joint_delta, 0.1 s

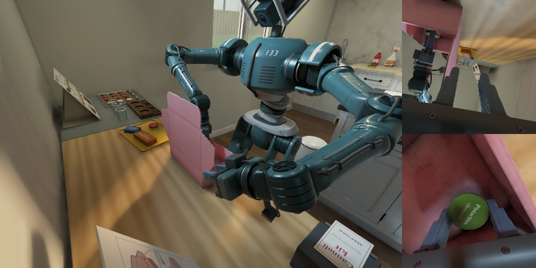R joints 95 15 -119 103 88 -60 109, 390 -26 29, 1 2 -100, -38 -93 -2, 54. L joints 77 52 -85 60 147 -79 87, 547 256 173, -1 -87 -49, 100 -1 -1, 30. Torso joints 450. Base. Camera 780 526 481, -51 -71 -49, -82 57 1

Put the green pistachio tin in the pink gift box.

R492496492494492509501515 L501500500501500500501500
